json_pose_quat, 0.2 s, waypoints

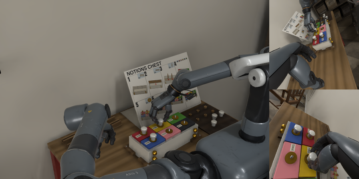R 560 -91 120, 0 -1 -100, 34 94 -1, 21, tips 16 28 123, 25 66 124, 6 65 124, -13 41 59. L 438 260 209, 1 0 -100, -52 85 0, 66, tips 17 -6 124, 27 -88 125, 6 -88 125, -13 -40 67. Base. Camera -333 623 936, 73 -47 -50, -54 -84 0
{"right": {"position": [0.560, -0.091, 0.120], "rotation": [0.001, 0.171, 0.985, -0.004], "gripper": 0.021, "thumb": [0.016, 0.028, 0.123], "index": [0.025, 0.066, 0.124], "middle": [0.006, 0.065, 0.124], "ring": [-0.013, 0.041, 0.059]}, "left": {"position": [0.438, 0.260, 0.209], "rotation": [0.003, -0.271, 0.963, -0.001], "gripper": 0.066, "thumb": [0.017, -0.006, 0.124], "index": [0.027, -0.088, 0.125], "middle": [0.006, -0.088, 0.125], "ring": [-0.013, -0.040, 0.067]}, "base": [0.000, 0.000, 0.000]}

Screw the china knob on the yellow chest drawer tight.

{"right": {"position": [0.562, -0.091, 0.119], "rotation": [0.001, 0.296, 0.955, -0.004], "gripper": 0.006, "thumb": [0.017, 0.035, 0.122], "index": [0.025, 0.065, 0.124], "middle": [0.006, 0.062, 0.123], "ring": [-0.013, 0.041, 0.058]}, "left": {"index": [0.028, -0.088, 0.125]}}
